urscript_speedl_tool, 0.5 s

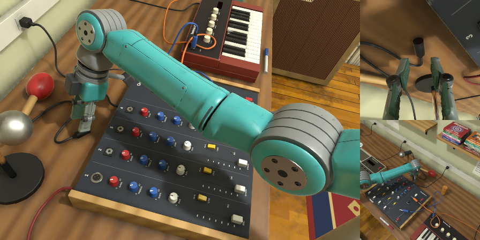R -178 516 402, -28 94 -20, 58 0 -82, 34. Camera 576, 9 77 63, 99 -12 0

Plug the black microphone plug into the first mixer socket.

speedl(in_tool([0.002, 0.001, 0.016, 0.00, 0.00, 0.00]), a=5)
rq_move(165)
